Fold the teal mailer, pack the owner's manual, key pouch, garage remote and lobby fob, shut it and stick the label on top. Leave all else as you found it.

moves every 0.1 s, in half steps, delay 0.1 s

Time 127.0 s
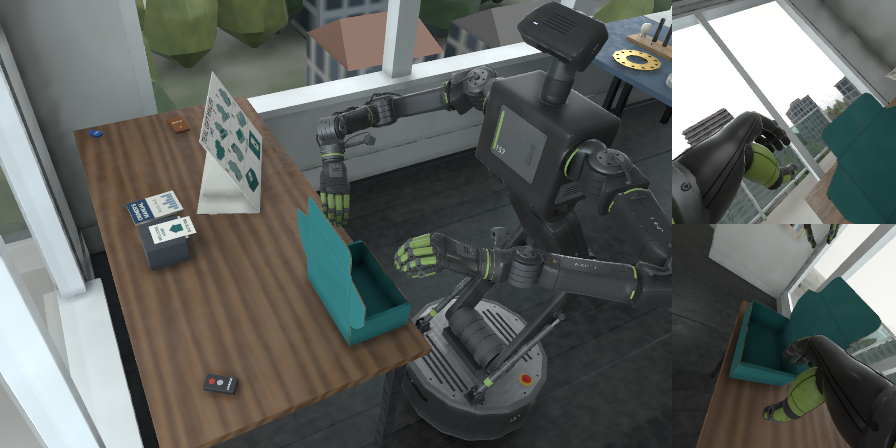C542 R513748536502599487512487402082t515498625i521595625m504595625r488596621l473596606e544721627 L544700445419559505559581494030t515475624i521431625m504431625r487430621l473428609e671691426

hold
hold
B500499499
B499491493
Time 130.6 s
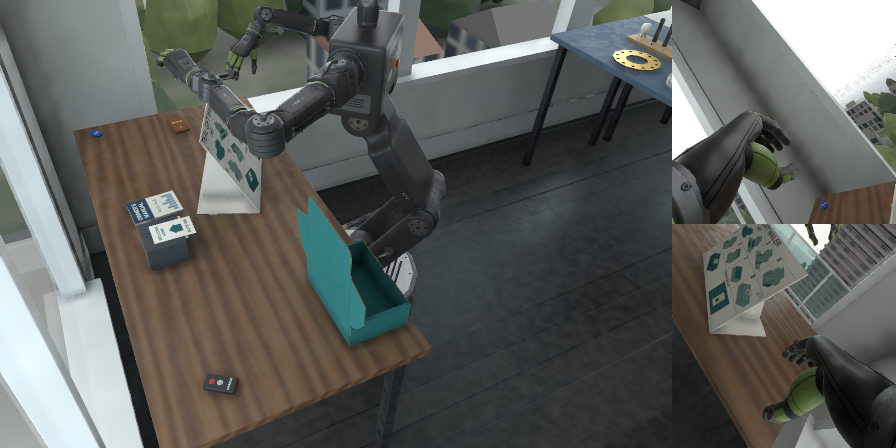C542 R425748732492599489441486420082t515498625i521595625m504595625r488596621l473596606e511722777 L384699645444558559540582458030t515475624i521431625m504431625r487430621l473428609e464691542

B516489486
B510493492
hold
hold
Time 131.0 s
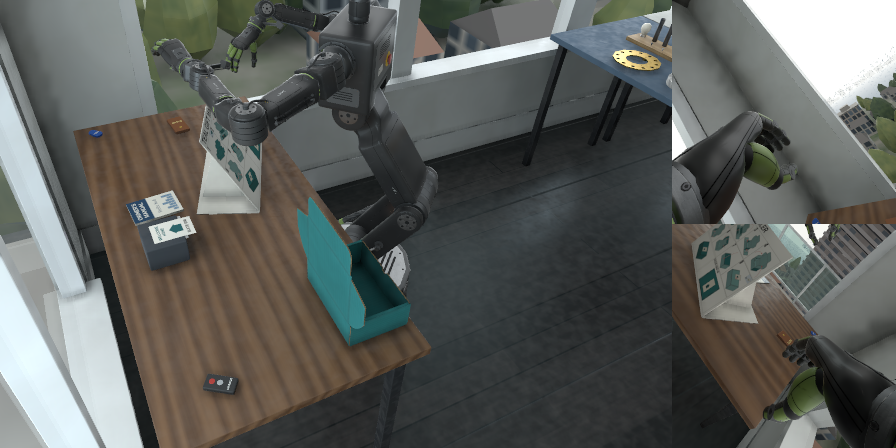C542 R423748745491599489438486423082t515498625i521595625m504595625r488596621l473596606e510722785 L378698659446558561538582456030t515475624i521431625m504431625r487430621l473428609e453691553

hold
hold
hold
hold
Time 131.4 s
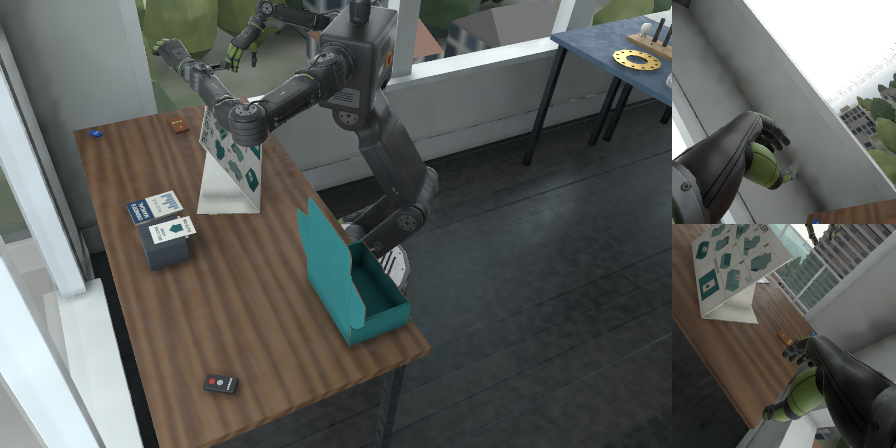C542 R423748744491599489438486423082t515498625i521595625m504595625r488596621l473596606e510722785 L379698658446557562538582457030t515475624i521431625m504431625r487430621l473428609e453691553

hold
hold
hold
hold
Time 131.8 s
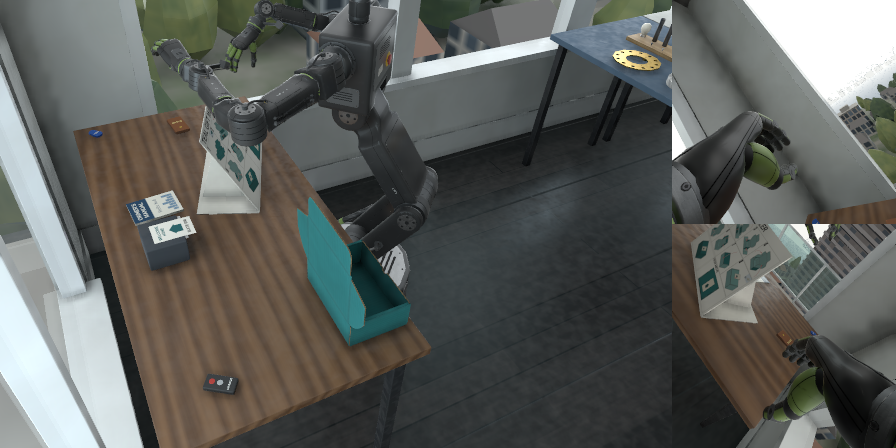C542 R423748744491599489438486423082t515498625i521595625m504595625r488596621l473596606e510722785 L378699658446558562538582457030t515475624i521431625m504431625r487430621l473428609e453691553

Lt500501500i500498500
Lt500510502i500486501m500493501r500498501
Lt497531500i500467497m500478500r500486501l499494500
Lt500548491i500451488m500459494r500464496l499483498
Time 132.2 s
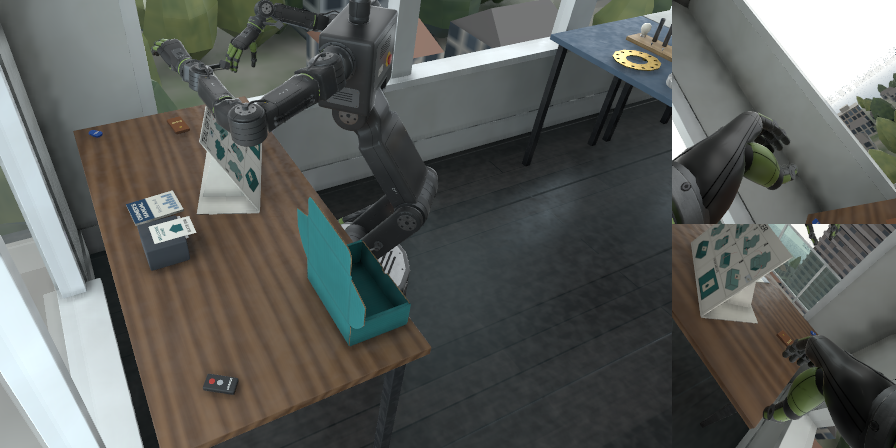C542 R423748744491599489438486423082t515498625i521595625m504595625r488596621l473596606e510722785 L378698658446558562538582457034t515478625i521427626m504430626r487430621l473428609e453691553

Lt500548482i499457483m500449483r500454490l496460486
Lt501532483i499474487m500463485r500459486l494455476
Li500487491l498468479
Lt501505496m500492495r500489493l502489490
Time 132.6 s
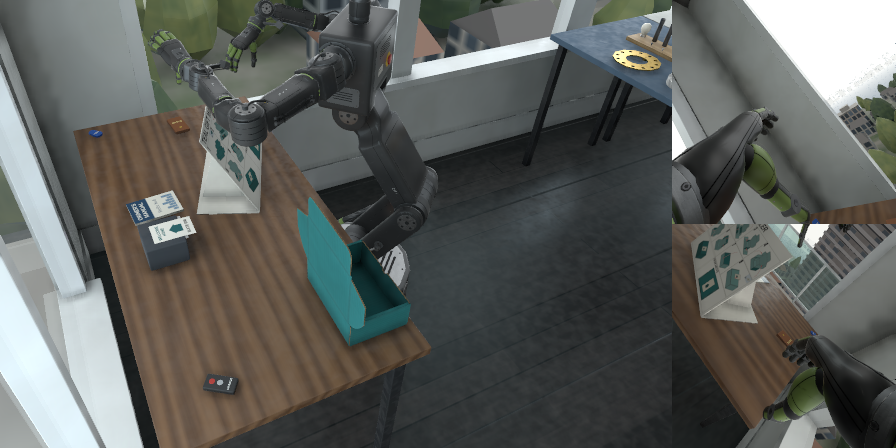C542 R423748744491599489438486423082t515498625i521595625m504595625r488596621l473596606e510722785 L378698658446558562538582457096t514531612i521376611m504378613r487384614l469390598e453691553

Lt501502497r500493494l502496494
L500506490497500500500t501496504i500509508m500508507r500508507l503507507
L493526460491502494500t500487510i500512510m500512510r500511509l502508508
L489542434484502492500t500488509i500513509m500512509l502507507
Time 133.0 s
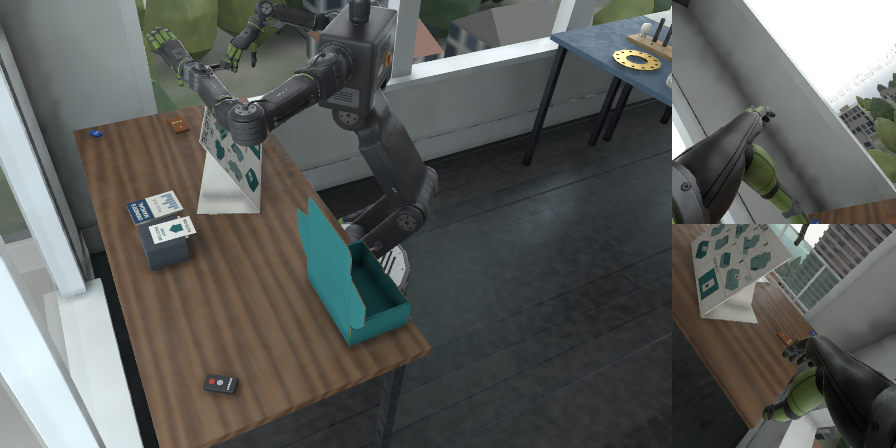C542 R423748744491599489438486423082t515498625i521595625m504595625r488596621l473596606e510722785 L378699658446558561538581456096t515535608i521372609m504372610r487373607l470378586e453691553

L488534429484502492500t500490506i500507505l500503503
L490520435487502492500t500499501i500503501m500501499l500502502
L490512438488502494500t500505497i500501501m500501501
L488514429485502493500t500503498e524482485
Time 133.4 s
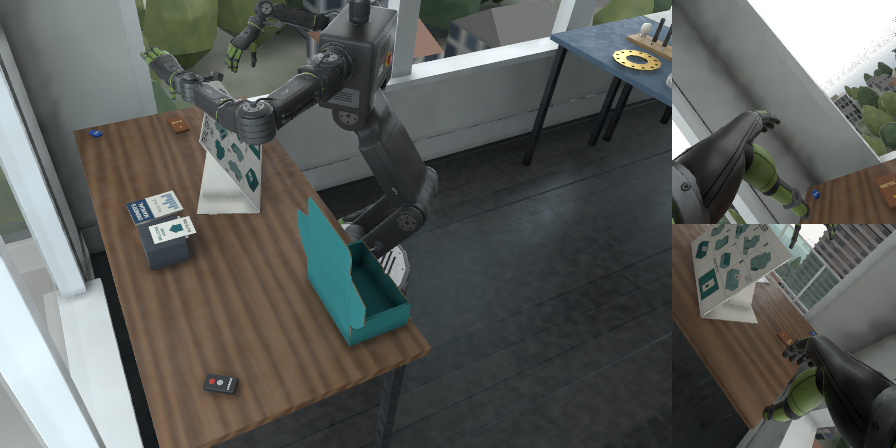C542 R423748744491599489438486423082t515498625i521595625m504595625r488596621l473596606e510722785 L376707644451567555542574447096t515523617i521384618m504383619r487383616l472385594e459686548

L487516421482502493500t500500499e526492488
L484518410480502490500t500496502
L483514406480502490500t500494503i500503501m500502500
L484516403480502490500t500488505i500507503m500504501
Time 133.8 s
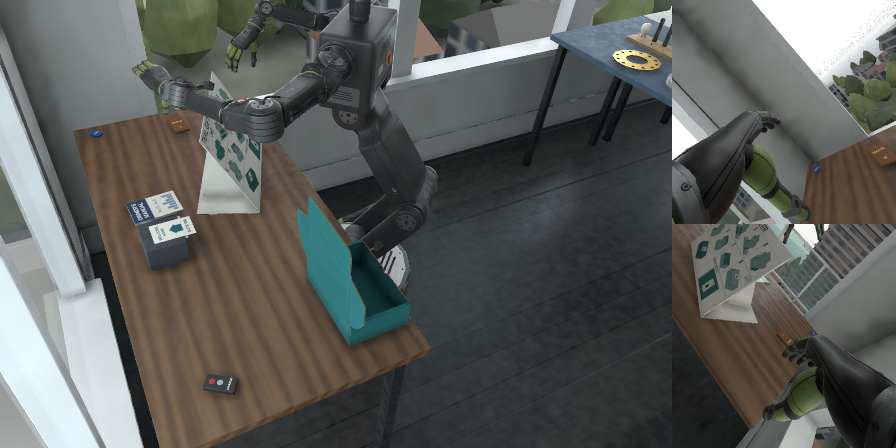C542 R423748744491599489438486423082t515498625i521595625m504595625r488596621l473596606e510721785 L372710627456576548544565438096t515524616i521385619m504384620r487384616l472387596e465683545

L482516404480502490500t500500501i500499500m501500500
L482514407480502490500t500502499m500498500
L483514406480502490500i500496498
L483518409480502490500
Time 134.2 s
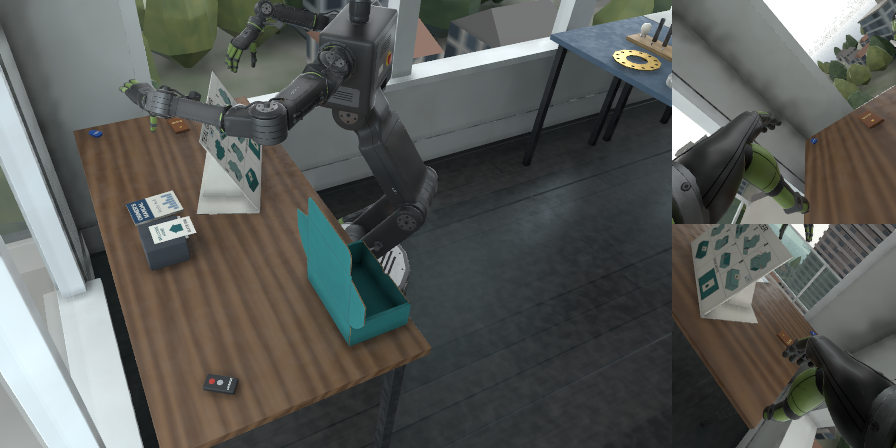C542 R423748744491599489438486423082t515498625i521595625m504595625r488596621l473596606e510721785 L368715605462585537548552429096t515520619i521386620m504385620r487384616l472387596e467684544

L485526415479502491500
L488548437479502491500
L493572460480502490500
L497588475480502490500
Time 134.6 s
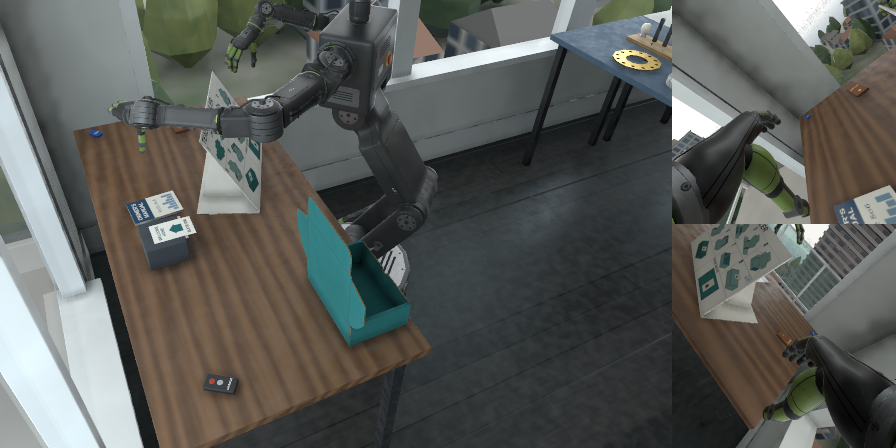C542 R423748744491599489438486423082t515498625i521595625m504595625r488596621l473596606e510721785 L365720588468591526550539423096t515521618i521385619m504384620r487384616l472387596e463683546

L499594481480504493500
L499594481480504493500
L499596481479502491500
L497594482479502491500
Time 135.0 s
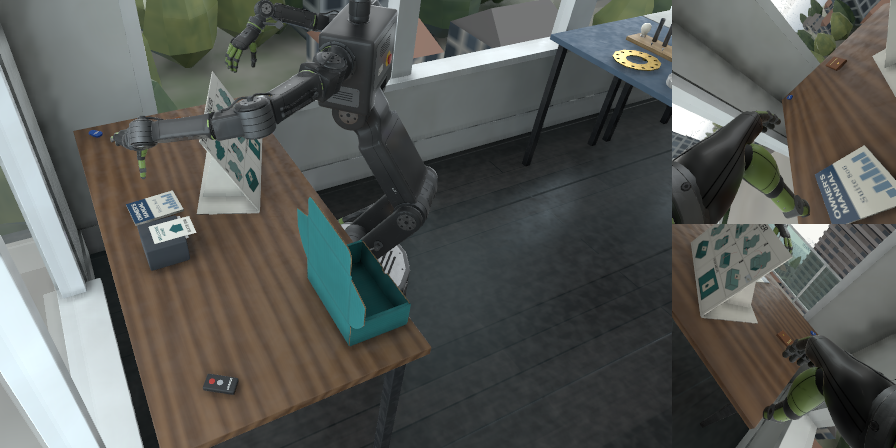C542 R423748744491599489438486423082t515498625i521595625m504595625r488596621l473596606e510721785 L364740582476596513550524417096t515521618i521385619m504384620r487384616l472387596e457684550

L497592482481502491500
L499562488486502495500
L502522496
hold
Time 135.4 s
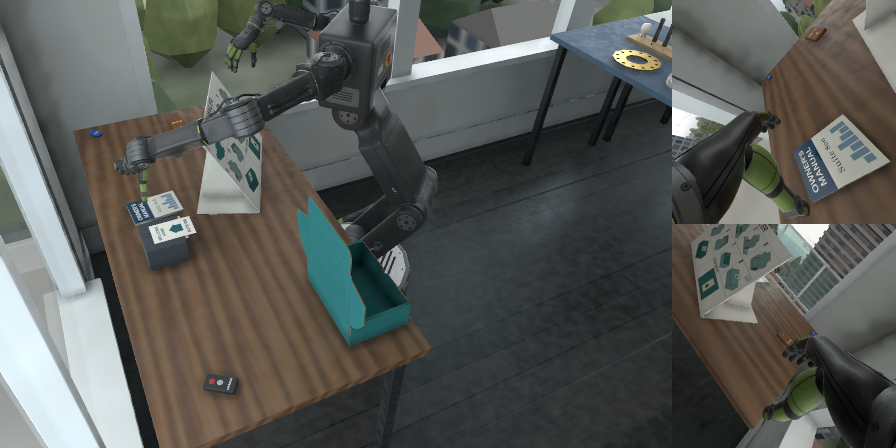C542 R423748744491599489438486423082t515498625i521595625m504595625r488596621l473596606e510721785 L363762577483599499550508413096t515521618i521385619m504384620r487384616l472387596e450687555

hold
hold
hold
hold
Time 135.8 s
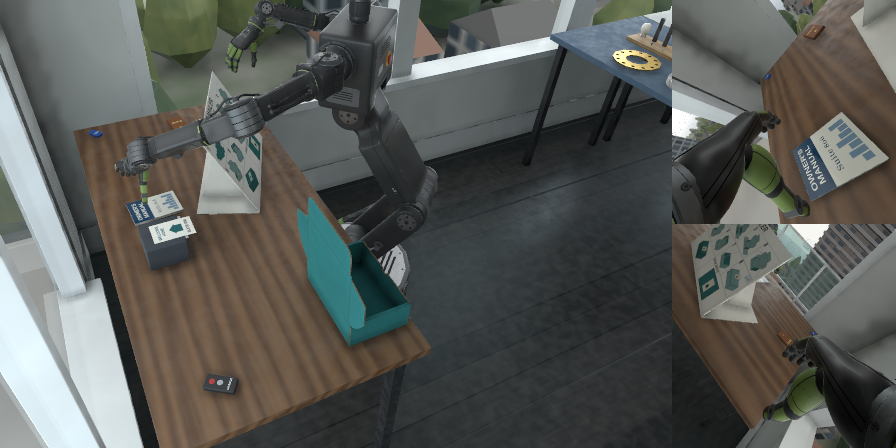C542 R423748744491599489438486423082t515498625i521595625m504595625r488596621l473596606e510721785 L363762577483598499549508413096t515521618i521385619m504384620r487384616l472387596e450687555

L501496504
hold
hold
hold
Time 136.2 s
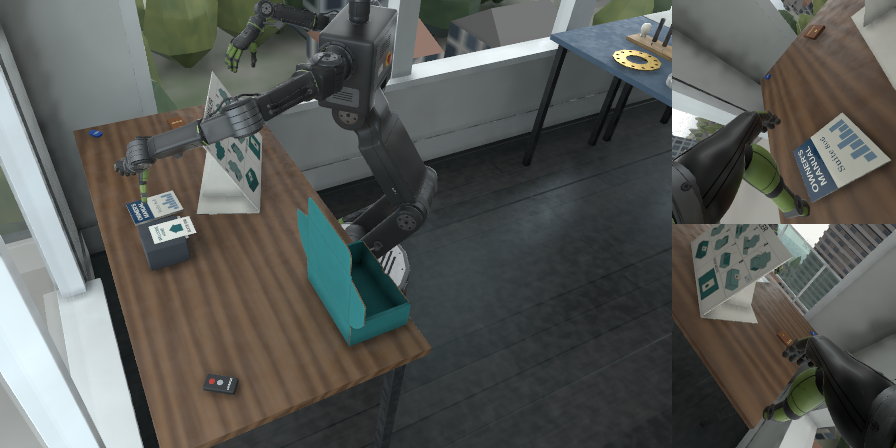C542 R423748744491599489438486423082t515498625i521595625m504595625r488596621l473596606e510721785 L363762578483598499549508413096t515521618i521385619m504384620r487384616l472387596e450687555

L521526512500498500500
L538556522500496500500
L541566522
L533562518
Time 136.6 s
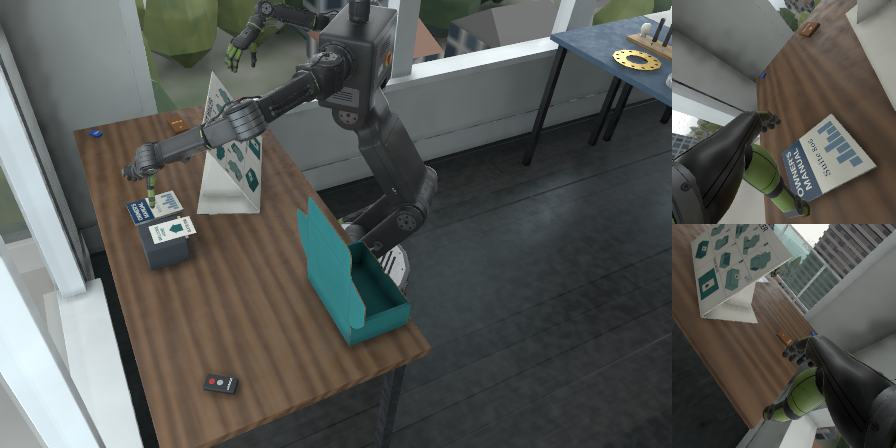C542 R423748744491599489438486423082t515498625i521595625m504595625r488596621l473596606e510721785 L368770580483599498551507414096t515521618i521385619m504384620r487384616l472387596e451689554

L519550513
L508536507
L504518502
L503504500
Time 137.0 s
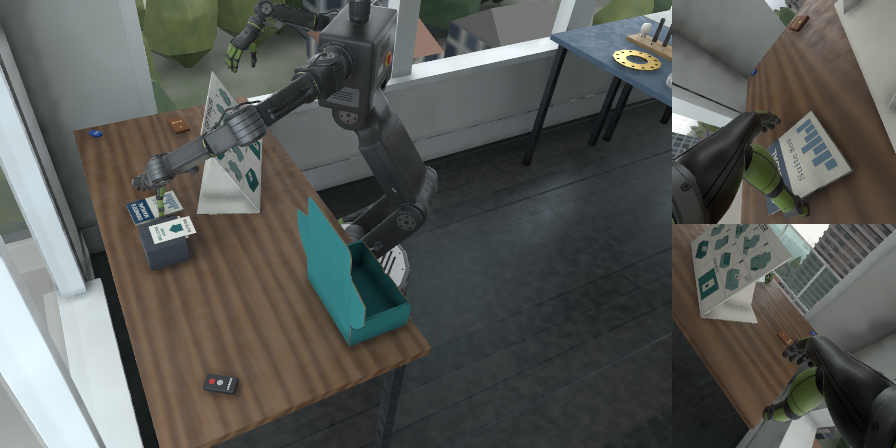C542 R423748744491599489438486423082t515498625i521595625m504595625r488596621l473596606e510721785 L371780582483599498551507414096t515521618i521385619m504384620r487384616l472387596e451693555

hold
hold
L504498502
L504502502
L503506500
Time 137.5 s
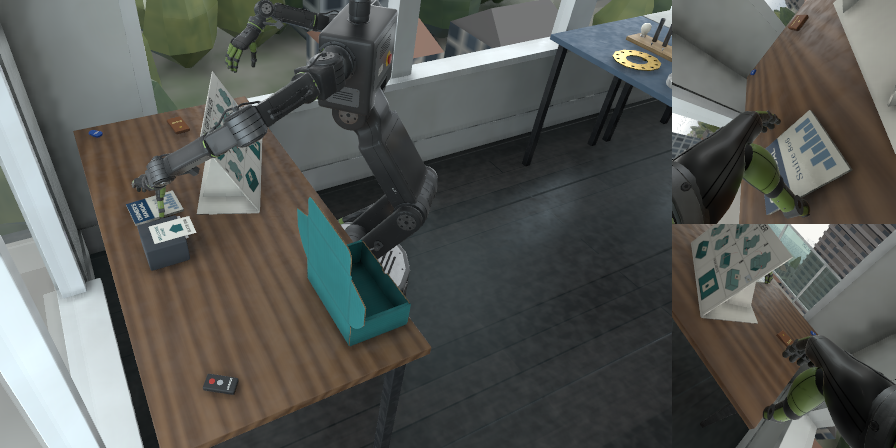C542 R423748744491599489438486423082t515498625i521595625m504595625r488596621l473596606e510721785 L371780582483598499551508414096t515521618i521385619m504384620r487384616l472387596e451693555

L501508502
L501508502
L501508502
L503508500
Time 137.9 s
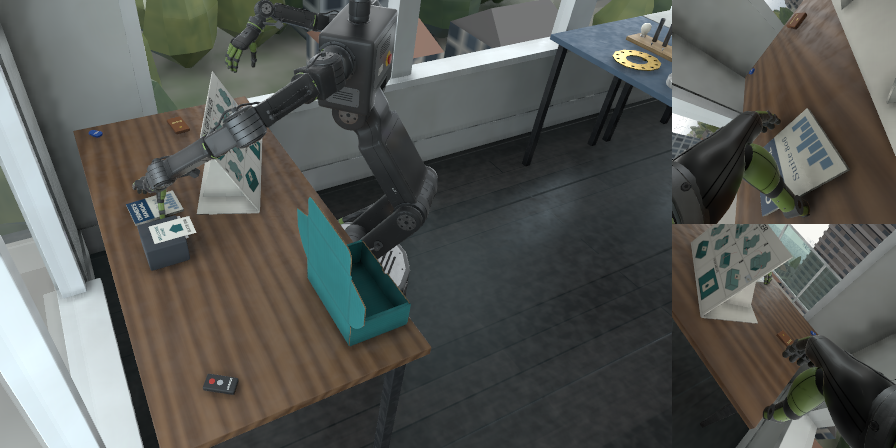C542 R423748744491599489438486423082t515498625i521595625m504595625r488596621l473596606e510721785 L371783582483599499551508414096t515521618i521385619m504384620r487384616l472387596e450694555

L503496500
hold
hold
hold
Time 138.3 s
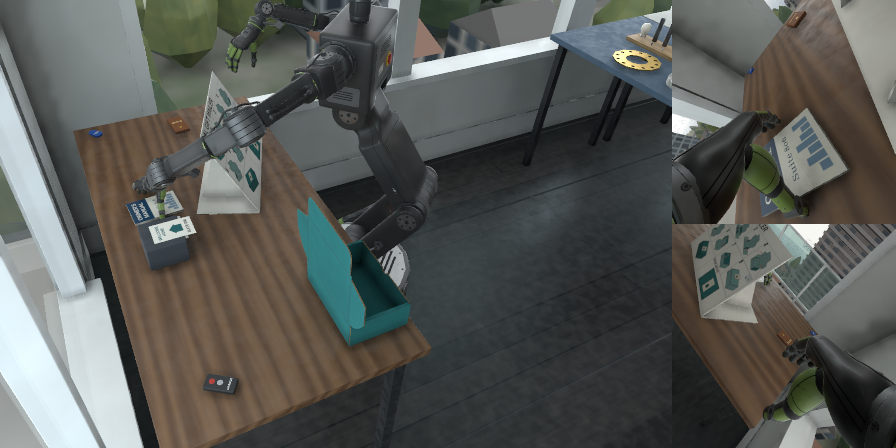C542 R423748744491599489438486423082t515498625i521595625m504595625r488596621l473596606e510721785 L370783583483599498551507414096t515522617i521385619m504384620r487384616l472387596e450694556

hold
hold
L503506500
L504514499501500502500
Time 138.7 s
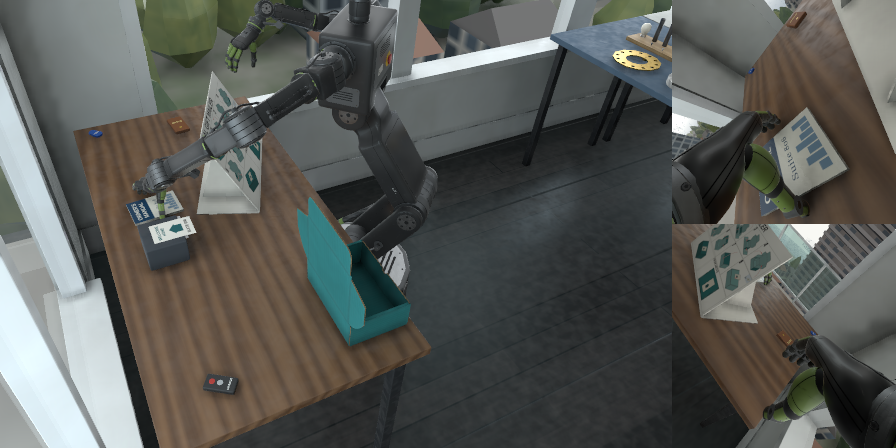C542 R423748744491599489438486423082t515498625i521595625m504595625r488596621l473596606e510721785 L371783582483599498551507414096t515522617i521385619m504384620r487384616l472387596e450695556

Lt500490505i500512506m500513505r500512506l500510507
Lt501488506
L502512496i500512505m500512504r500511504l500510507
L503512498504500502500i500510502m500509501r500510501l500508505
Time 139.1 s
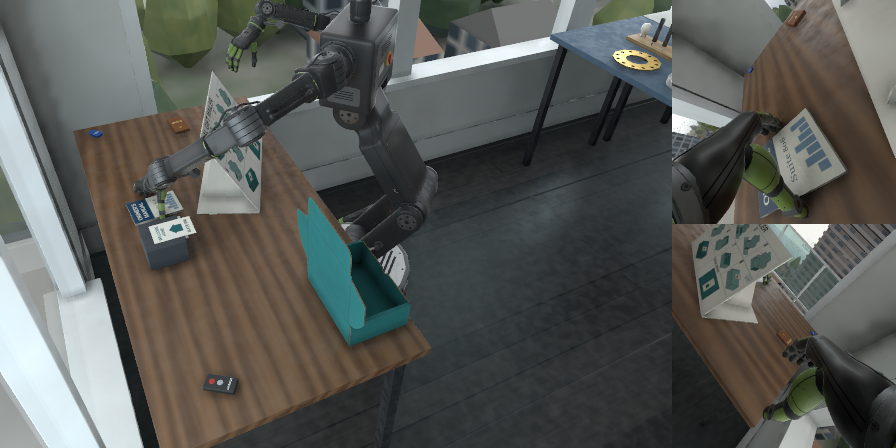C542 R423748745491599489438486423082t515498625i521595625m504595625r488596621l473596606e510721785 L371783583483599497551506414096t514522618i521393623m504393624r487392620l472394601e450695556

Lt501484506m500514501r500513500l500507504
Lt501483505i500509501r500506500l500508504
Lt501481505i500509501m500501500r500506500l500503501
Lt501492503i500506501m500501500l500504502
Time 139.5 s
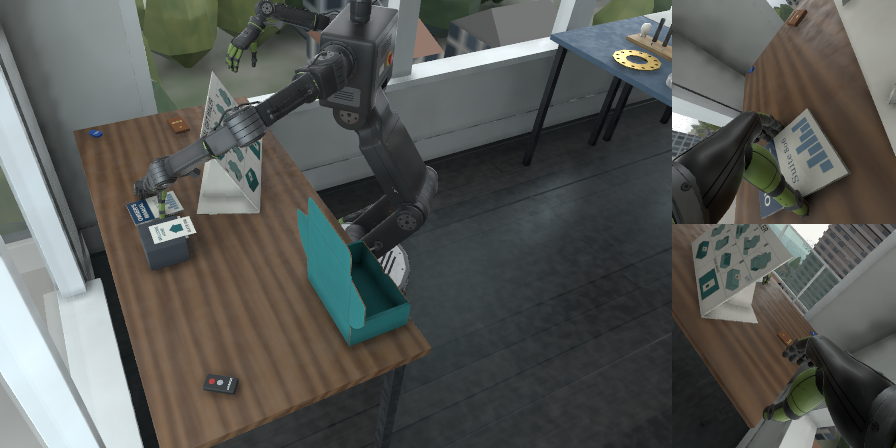C542 R423748744491599489438486423082t515498625i521595625m504595625r488596621l473596606e510721785 L371783583483598497552507415096t514521620i521399624m504402625r487405621l472403606e450695556

L503516500t501490503m500503500
Lt501486504i500508502m501505500
Lt501483505i500508502m501505500
hold
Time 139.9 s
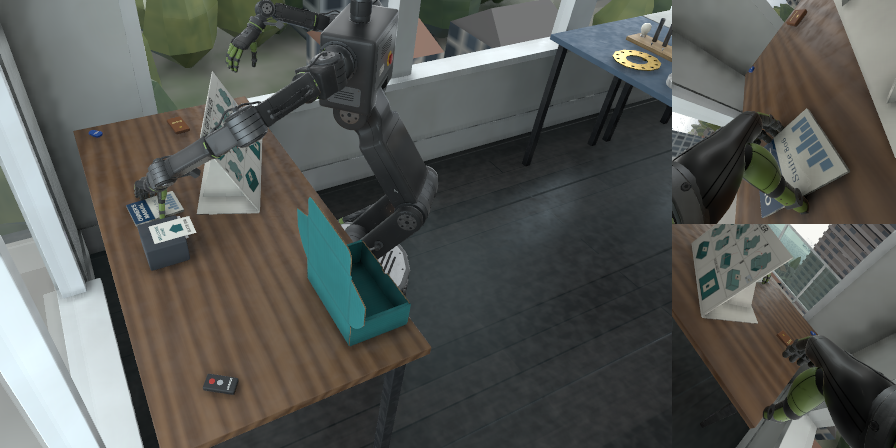C542 R423748744491599489438486423082t515498625i521595625m504595625r488596621l473596606e510721785 L371783582483598497552507415096t514519620i521401625m504401625r487407621l472407608e450695556

L503514500
L503510500r500501500
L503506500
L503500500
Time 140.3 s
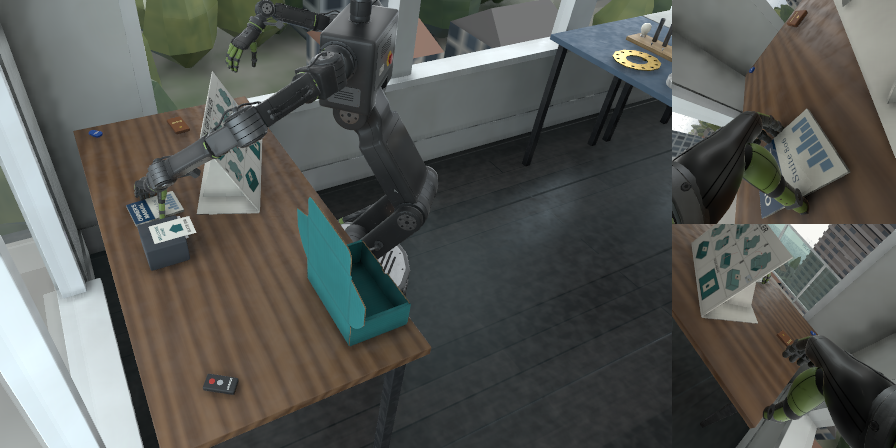C542 R423748744491599489438486423082t515498625i521595625m504595625r488596621l473596606e510721785 L371783582483598498552507415096t514519620i521402625m504402625r487408621l472407608e450695556

L503496500
L501492502
L501484502
L501474502
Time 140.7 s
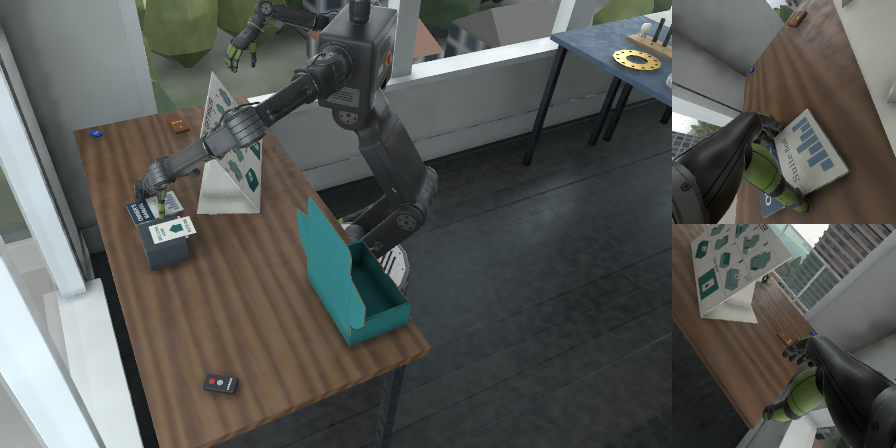C542 R423748744491599489438486423082t515498625i521595625m504595625r488596621l473596606e510721785 L371782582483599498552507415096t515518621i521402625m504401625r487408621l472407608e451694555

L495462496t499485504i500509501m500506500r500503500
L486450488
L477442479
L472438476
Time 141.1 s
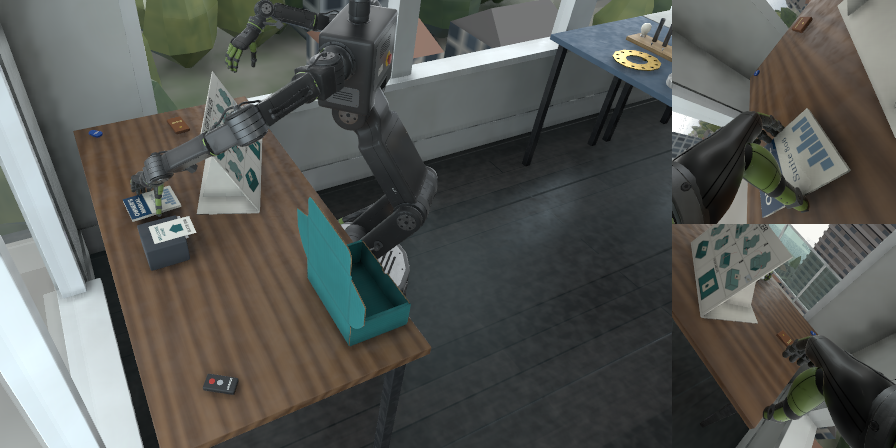C542 R423748744491599489438486423082t515498625i521595625m504595625r488596621l473596606e510721785 L369776581482598499551508415096t515518621i521402625m504401625r487408621l472407608e452692554

L479450481
L490474490
hold
hold
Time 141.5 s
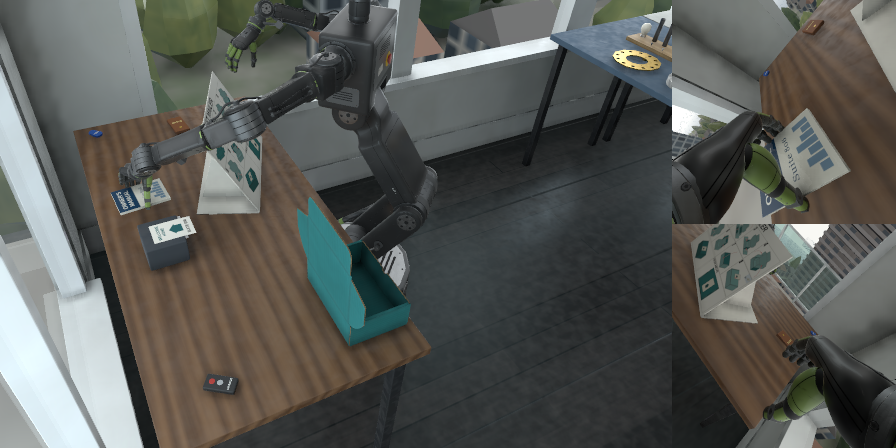C542 R423748744491599489438486423082t515498625i521595625m504595625r488596621l473596606e510721785 L364766577482598499551508415096t515518621i521402625m504401625r487408621l472407608e451689555

hold
hold
L514470472t498485504
L525442442
L530430429
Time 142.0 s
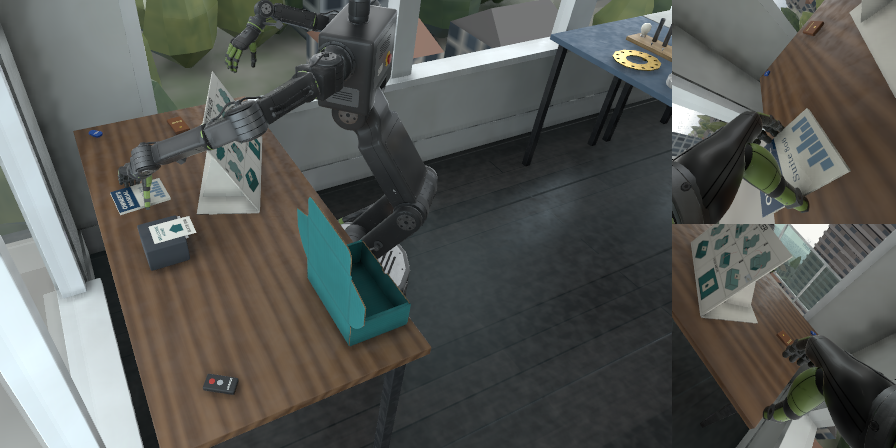C542 R423748744491599489438486423082t515498625i521595625m504595625r488596621l473596606e510721785 L366763573482598499551508415096t515518621i521402625m504401625r487408621l472407608e452689553

L532430435
L530424443
L529418454
L531414460
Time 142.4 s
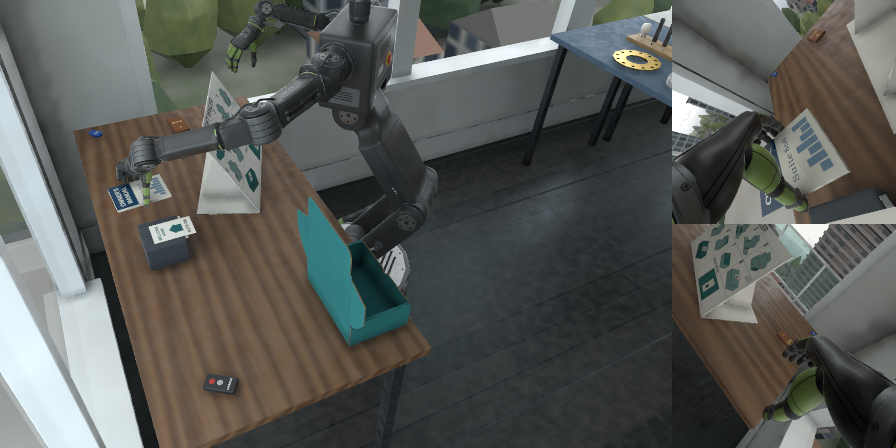C542 R423748744491599489438486423082t515498625i521595625m504595625r488596621l473596606e510721785 L372748559482598499551509414096t514518621i521402625m504401625r487408621l472407608e462686547

L531412460
L532410462502498499500
L531410465
L532408476
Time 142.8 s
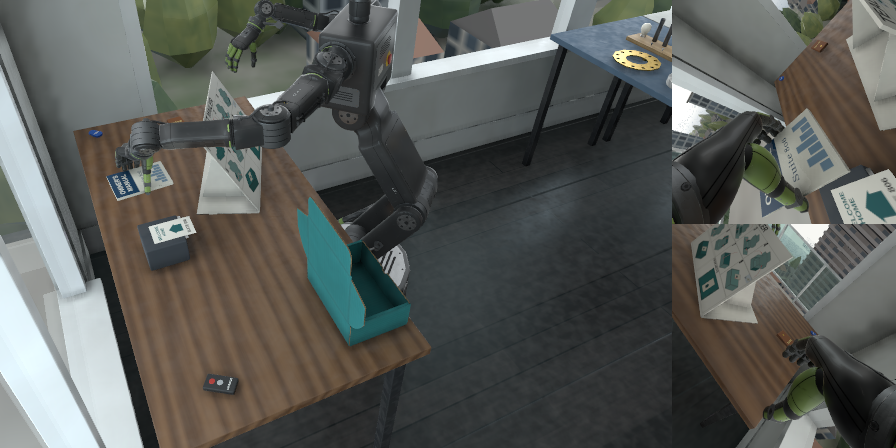C542 R423748744491599489438486423082t515498625i521595625m504595625r488596621l473596606e510721785 L378729550482598499552509415096t514518621i521402625m504401625r487408621l472407608e469685543

L533408491
L534404502t498486504m500506501r501503500
L535404507
L534402510
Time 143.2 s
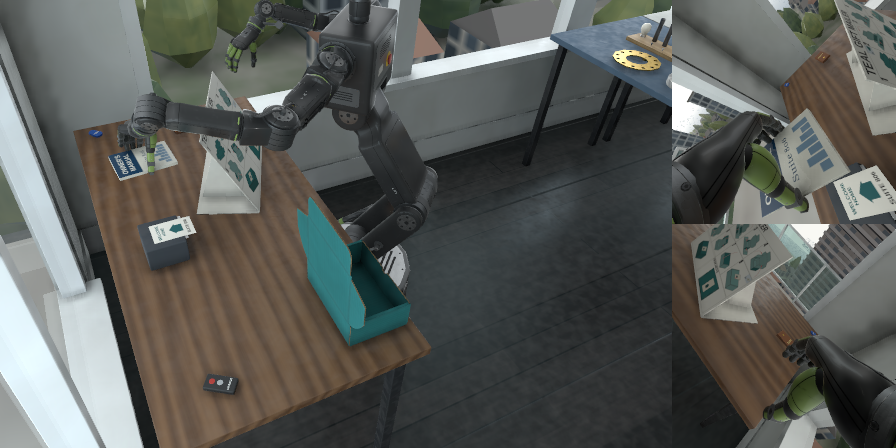C542 R423748744491599489438486423082t515498625i521595625m504595625r488596621l473596606e510721785 L385710548482598499552509415096t514518621i521402625m504401625r488408621l472407608e473685542

L533410511
L521442509
L511476505
Lt500486504i499508501r500502501
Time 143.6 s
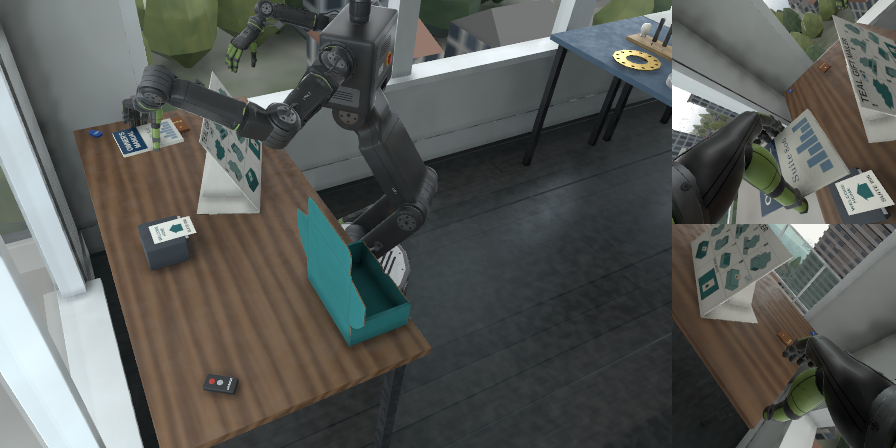C542 R423748744491599489438486423082t515498625i521595625m504595625r488596621l473596606e510721785 L390696549482598499551508415096t513518621i521402625m504402625r488408621l472407608e473684542

hold
L501498502
B496502504
Lt500486504r500501500 B488505510
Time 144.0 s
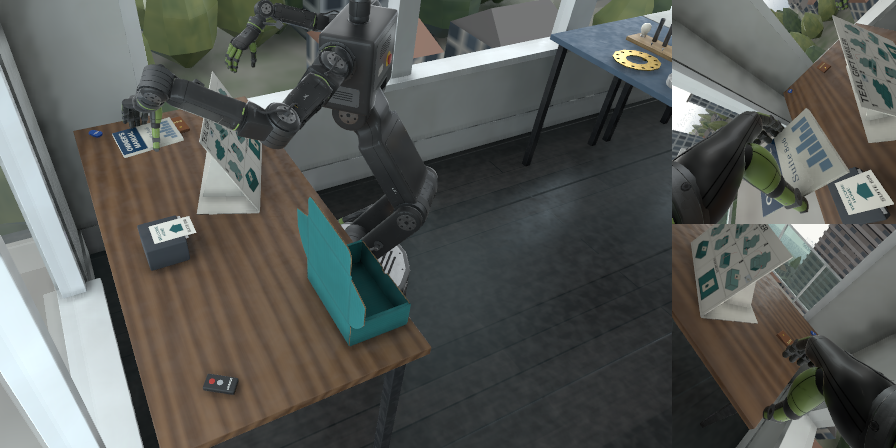C542 R423748744491599489438486423082t515498625i521595625m504595625r488596621l473596606e510721785 L390696549482598499552508415096t514518621i521402625m504401625r488408622l472407608e472684542

B479509517
B470513524
B462516532
B455518538
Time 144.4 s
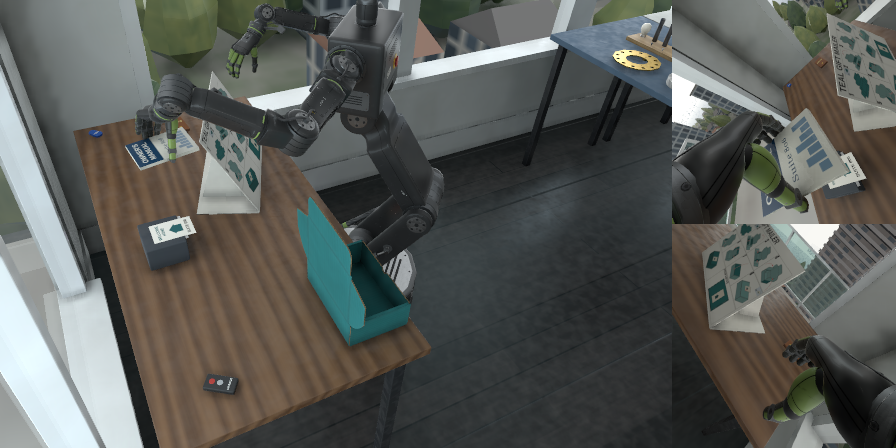C542 R427748731492599489442486420082t515498625i521595625m504595625r488596621l473596606e511721778 L405696534482598498556508418096t514518621i521402625m504401625r488408622l472407608e485684533

B449521542
B445523546
B440524550
B437524553
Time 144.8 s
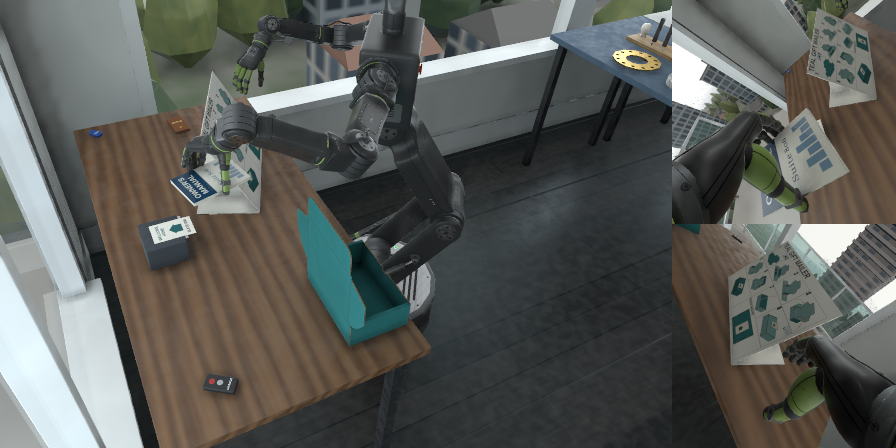C542 R437748701494599488453486413082t515498625i521595625m504595625r488596621l473596606e515721760 L442696503483598495567508426096t514518621i521402625m504401625r488408622l472407608e519684514

B435525554
B434526554
B435526554
Lt501487504i499509502 B438524552
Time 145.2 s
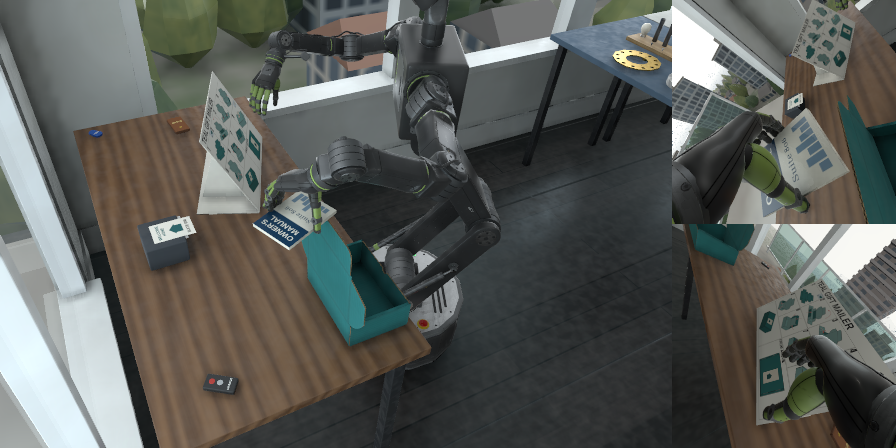C542 R456748667496599487468486406082t515498625i521595625m504595625r488596621l473596606e523721738 L493696472484598493578508437096t514518621i521402625m504401625r488408622l472407608e566684496

B441523549
B445522546
B451520541
B458517535
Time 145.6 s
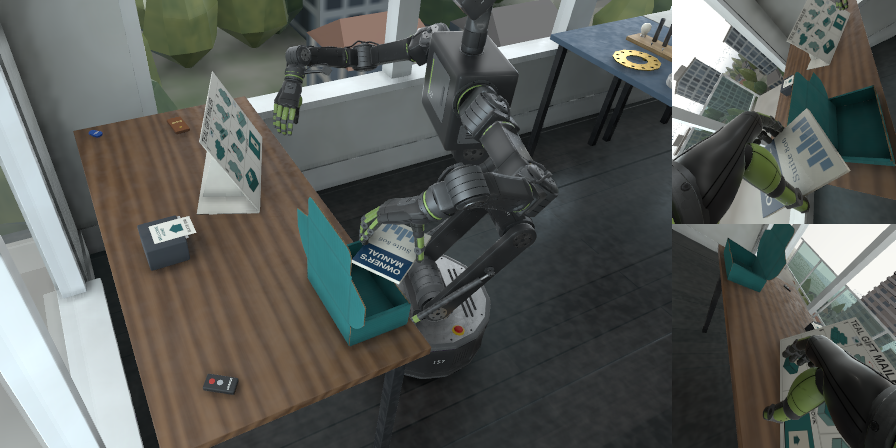C542 R477748639497599487482486403082t515498625i521595625m504595625r488596621l473596606e533721719 L541696452485598491586509449096t515518621i520402625m504402626r488408622l472407608e612684486

B465515529
B473512523
B481508516
Lt499486504i500509501m501505500 B490504508
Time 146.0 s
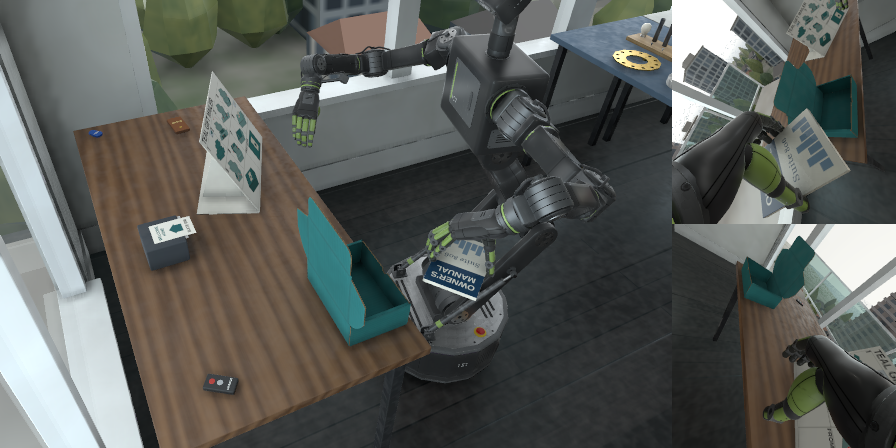C542 R491747625498599486490486401082t515498625i521595625m504595625r488596621l473596606e541721708 L570696444485598489590509457096t515518621i520402625m504402626r488409622l472407608e640684483

hold
hold
hold
hold
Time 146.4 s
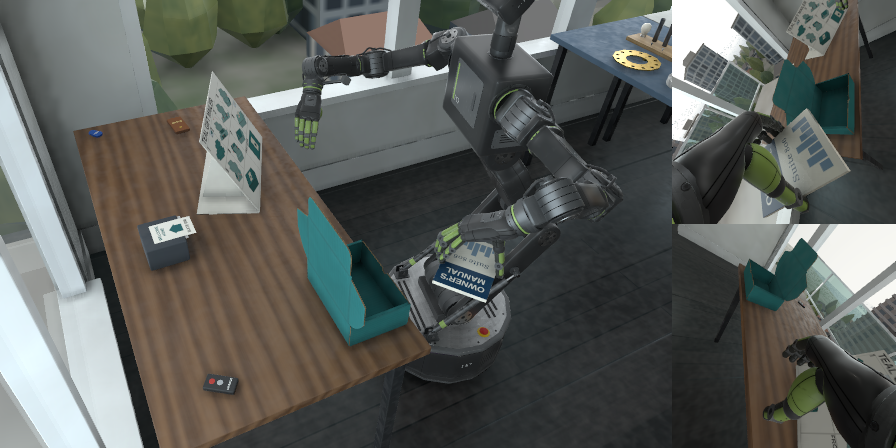C542 R492748624499599486490486401082t515498625i521595625m504595625r488596621l473596606e542721706 L572696444486598489590508457096t515518621i521402625m504402626r488408622l472407608e645684483

hold
hold
hold
hold
